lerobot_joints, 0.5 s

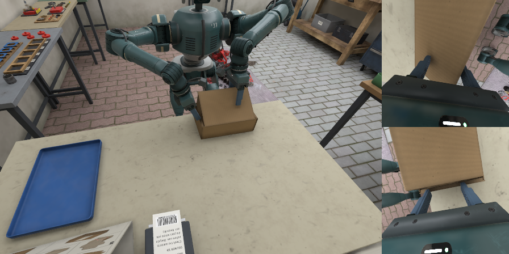R joints 107 38 -108 84 -57 68 -52, 527 -125 89, 0 42 -91, 100 1 0, 72. L joints 122 13 -120 83 -62 72 -31, 517 50 126, 14 1 -99, -99 -1 -14, 70. Torso joints 252. Base. Camera 1097 -268 618, -67 15 -73, 21 98 1
{"right_j1.pos": 106.6, "right_j2.pos": 37.6, "right_j3.pos": -108.1, "right_j4.pos": 83.8, "right_j5.pos": -56.8, "right_j6.pos": 67.7, "right_j7.pos": -52.1, "right_grip.pos": 65, "left_j1.pos": 122.3, "left_j2.pos": 13.4, "left_j3.pos": -119.6, "left_j4.pos": 82.5, "left_j5.pos": -62.3, "left_j6.pos": 72.5, "left_j7.pos": -30.8, "left_grip.pos": 63, "t1.pos": 251.9, "forward.pos": 0.0, "left.pos": 0.0, "turn_left.pos": 0.0}

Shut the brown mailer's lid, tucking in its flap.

{"right_j1.pos": 106.0, "right_j2.pos": 37.2, "right_j3.pos": -108.7, "right_j4.pos": 83.8, "right_j5.pos": -57.4, "right_j6.pos": 67.2, "right_j7.pos": -52.1, "right_grip.pos": 65, "left_j1.pos": 120.7, "left_j2.pos": 13.5, "left_j3.pos": -119.1, "left_j4.pos": 82.3, "left_j5.pos": -60.5, "left_j6.pos": 74.3, "left_j7.pos": -31.6, "left_grip.pos": 77, "t1.pos": 251.2, "forward.pos": 0.3, "left.pos": -0.1, "turn_left.pos": 0.0}
